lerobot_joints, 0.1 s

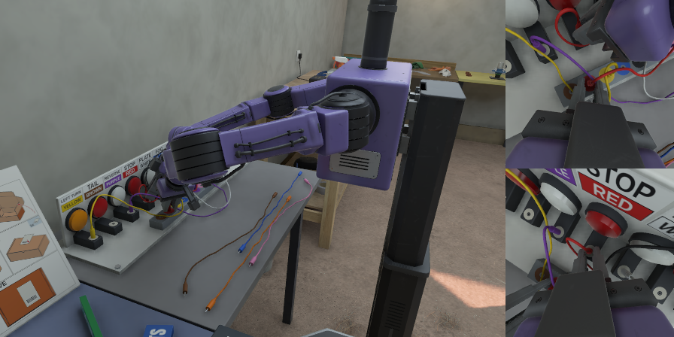R joints 74 -4 81 44 -91 -49 28, 660 98 60, 41 34 -85, 63 -77 0, 15. L joints 83 47 70 102 -109 -43 46, 563 137 63, 44 -31 -84, -58 -82 0, 20. Torso joints 804. Base. Camera -29 1000 634, 33 -86 -40, -93 -37 4
{"right_j1.pos": 74.1, "right_j2.pos": -3.5, "right_j3.pos": 81.3, "right_j4.pos": 44.4, "right_j5.pos": -91.4, "right_j6.pos": -48.8, "right_j7.pos": 28.1, "right_grip.pos": 16, "left_j1.pos": 82.5, "left_j2.pos": 47.4, "left_j3.pos": 69.8, "left_j4.pos": 101.7, "left_j5.pos": -109.3, "left_j6.pos": -43.3, "left_j7.pos": 45.9, "left_grip.pos": 21, "t1.pos": 804.4, "forward.pos": 0.0, "left.pos": 0.0, "turn_left.pos": 0.0}

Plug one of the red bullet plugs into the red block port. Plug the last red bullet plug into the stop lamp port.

{"right_j1.pos": 74.1, "right_j2.pos": -3.3, "right_j3.pos": 81.3, "right_j4.pos": 44.6, "right_j5.pos": -91.6, "right_j6.pos": -48.3, "right_j7.pos": 28.1, "right_grip.pos": 26, "left_j1.pos": 82.3, "left_j2.pos": 47.6, "left_j3.pos": 69.8, "left_j4.pos": 101.7, "left_j5.pos": -110.3, "left_j6.pos": -43.0, "left_j7.pos": 46.3, "left_grip.pos": 26, "t1.pos": 804.9, "forward.pos": 0.1, "left.pos": 0.0, "turn_left.pos": 0.0}
